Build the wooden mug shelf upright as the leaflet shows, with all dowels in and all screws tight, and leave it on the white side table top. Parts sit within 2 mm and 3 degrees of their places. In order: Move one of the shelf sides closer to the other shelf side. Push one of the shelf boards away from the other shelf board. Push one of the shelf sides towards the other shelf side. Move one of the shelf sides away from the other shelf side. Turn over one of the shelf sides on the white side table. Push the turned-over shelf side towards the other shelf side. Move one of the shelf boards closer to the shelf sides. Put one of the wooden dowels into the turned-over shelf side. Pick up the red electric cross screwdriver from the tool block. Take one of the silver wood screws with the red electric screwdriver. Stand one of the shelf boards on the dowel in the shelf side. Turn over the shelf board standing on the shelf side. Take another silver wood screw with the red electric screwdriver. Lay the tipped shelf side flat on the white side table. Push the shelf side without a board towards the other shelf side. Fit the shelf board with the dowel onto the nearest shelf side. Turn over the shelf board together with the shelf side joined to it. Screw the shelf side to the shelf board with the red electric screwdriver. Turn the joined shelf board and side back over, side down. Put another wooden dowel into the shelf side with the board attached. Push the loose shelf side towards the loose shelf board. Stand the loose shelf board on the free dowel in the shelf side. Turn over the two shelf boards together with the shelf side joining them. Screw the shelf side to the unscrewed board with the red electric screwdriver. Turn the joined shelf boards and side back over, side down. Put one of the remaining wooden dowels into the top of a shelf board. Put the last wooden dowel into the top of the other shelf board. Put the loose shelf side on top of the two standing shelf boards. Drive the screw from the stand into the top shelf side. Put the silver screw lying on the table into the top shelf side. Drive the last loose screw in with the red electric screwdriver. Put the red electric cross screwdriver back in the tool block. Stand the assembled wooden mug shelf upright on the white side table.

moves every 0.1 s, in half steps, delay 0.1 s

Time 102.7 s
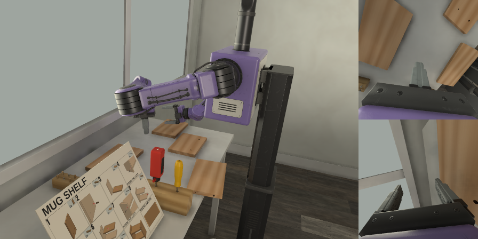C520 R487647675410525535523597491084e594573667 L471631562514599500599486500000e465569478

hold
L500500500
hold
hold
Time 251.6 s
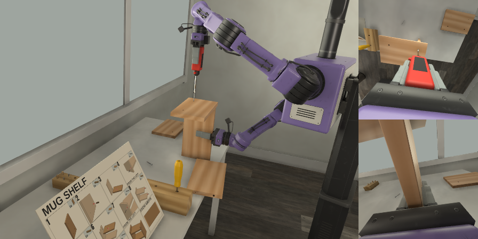C520 R531638590406498534534499594022e646609618 L523553592500600500537500593046e543514512

L502510499
L502510499
L502512499
L500512500
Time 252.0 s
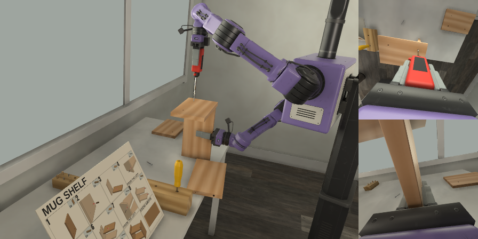C520 R531638590406498534534499594022e646609618 L524555592500600500537500593046e542515512

L500512500
L500512500
L502508499
L502506499
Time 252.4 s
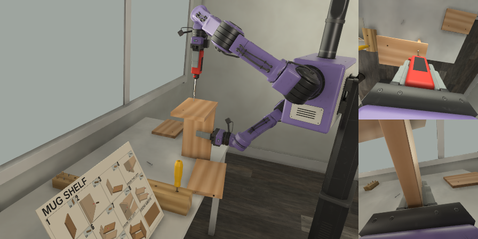C520 R531638590406498534534499594022e646609618 L523557592500600500537500593046e541516512

hold
hold
hold
L500502500
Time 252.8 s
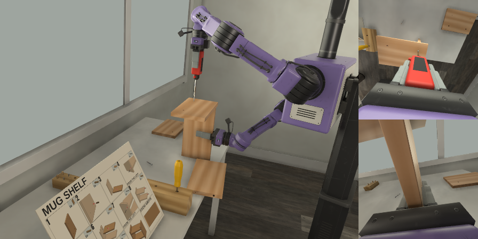C520 R531638590406498534534499594022e646609618 L524557592500600500537500593046e541516511

L500508500
L500514500
L500518500
L498522501
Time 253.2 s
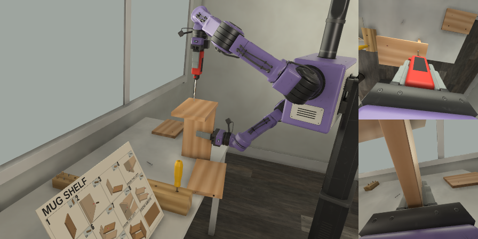C520 R531638590406498534534499594022e646609618 L524558592500600500536500593046e541517511

L498524501
L497526502
hold
L496526501
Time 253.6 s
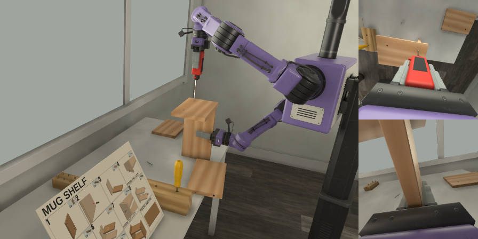C520 R531638590406498534534499594022e646609618 L524558592500600500536500593046e541517511

L496526501500502500500
hold
hold
L496526501
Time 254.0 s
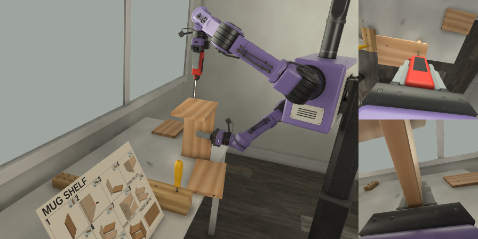C520 R531638590406498534534499594022e646609618 L524558592500600501536499593046e541517511

hold
hold
hold
L497524502
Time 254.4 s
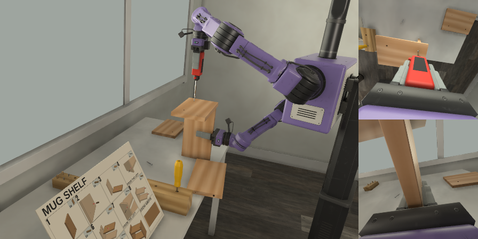C520 R531638590406498534534499594022e646609618 L524559592500600501536499593046e540517511

hold
hold
hold
hold
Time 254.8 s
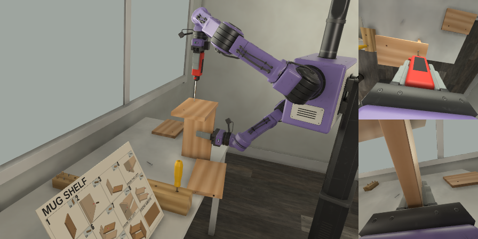C520 R531638590406498534534499594022e646609618 L524559592500600501536500593046e540517511

L496520501
L496522501
L496524501
L496526501
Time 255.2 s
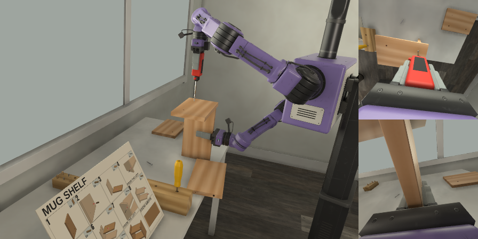C520 R531638590406498534534499594022e646609617 L524559592500600501536499593046e540517511

hold
L496526501
L496526501
L496528501
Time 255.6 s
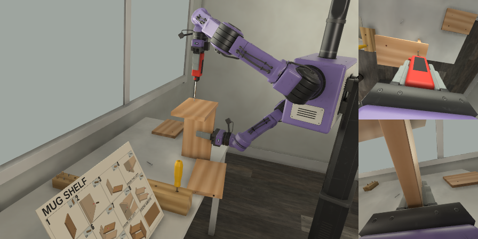C520 R531638590406499534534499594022e646609617 L524560592500600501536499593046e540518511

hold
hold
L496528501
hold
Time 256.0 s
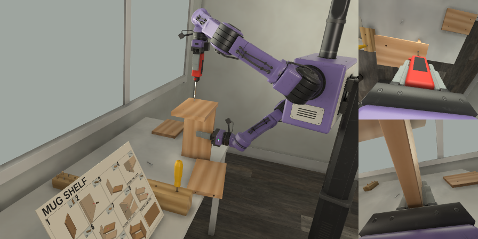C520 R531638590406499534534499594022e646609617 L524560592500600501536499593046e540518511

hold
hold
L496528501
hold
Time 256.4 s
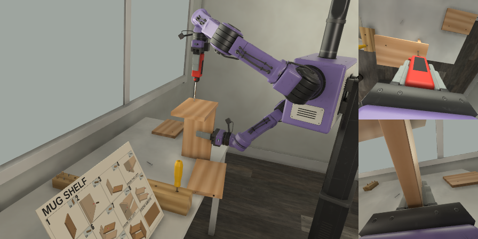C520 R531638590406499535535499594022e646609617 L524560592500600501536499593046e540518510

hold
L496528501
hold
hold
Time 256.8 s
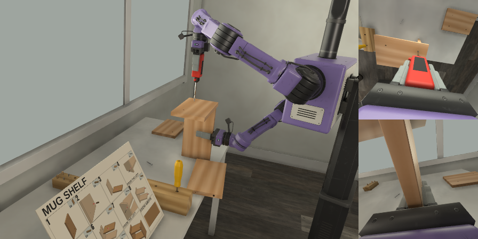C520 R531638590406499535535499594022e646609617 L524561592500600501536499593046e540518510

L497528502
hold
hold
L496528501
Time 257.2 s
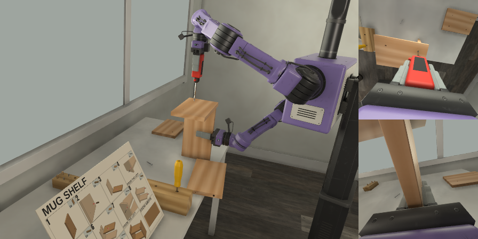C520 R531638590406499535535500594022e646609617 L524561592500600501536499593046e540518510

hold
L496528501
hold
hold
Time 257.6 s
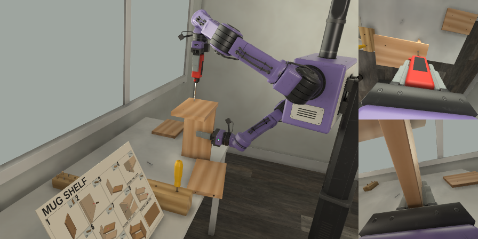C520 R531638590406499535535499594022e646609617 L524561592500600501536499593046e540519510

L497528502
hold
L496528501
hold
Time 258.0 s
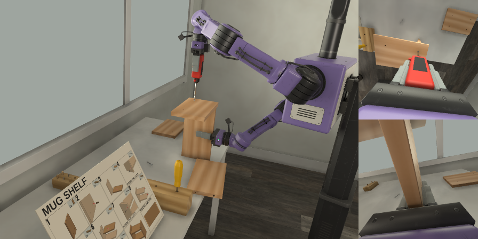C520 R531638590406499535535500594022e646609617 L524562592500600501535499594046e540519510

L496528501
hold
hold
L496528501
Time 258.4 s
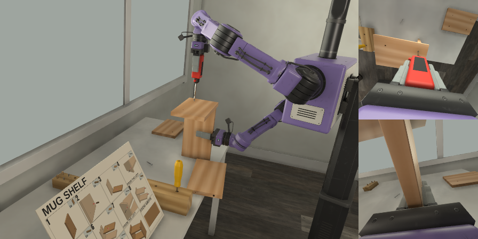C520 R531638590406499535535499594022e646609617 L524562592500600501535499594046e539519510

hold
L496528501
hold
hold
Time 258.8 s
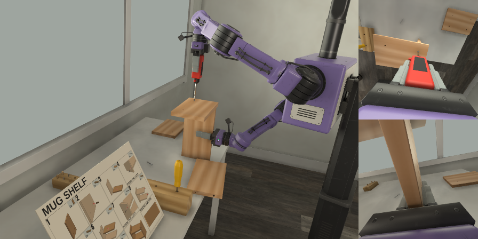C520 R531638590406499535535499594022e646609617 L524562592500600501535499594046e539519510

L497528502
hold
hold
L496528501
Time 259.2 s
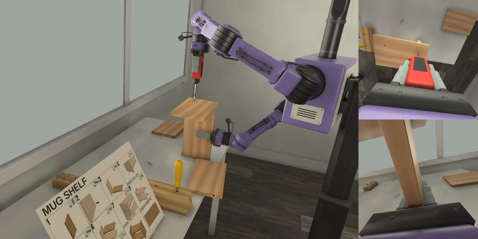C520 R531638590406499535535500594022e646609617 L524562592500600501535499594046e539519510

hold
L496528501
hold
hold
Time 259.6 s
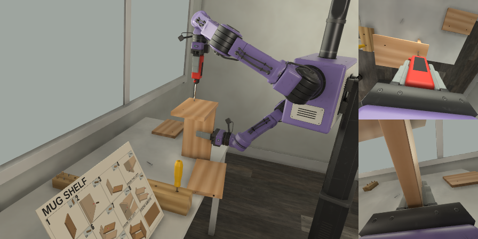C520 R531638590406499535535500594022e646609617 L524562592500600501535499594046e539519510

L496528501
hold
L496528501
hold
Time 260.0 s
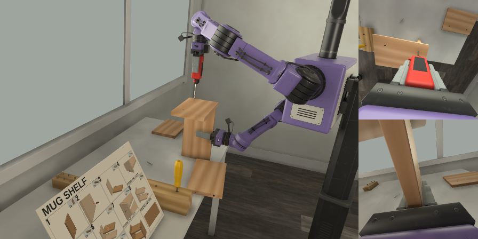C520 R531638590406499535535500594022e646609617 L524563592500600501535499594046e539519510

hold
L496530501
hold
L496528501
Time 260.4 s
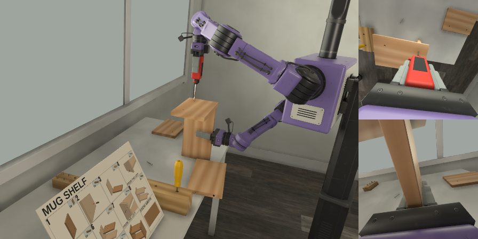C520 R531638590406499535535500594022e646609617 L524563592500600501535499594046e539519510

hold
hold
L497528502
hold
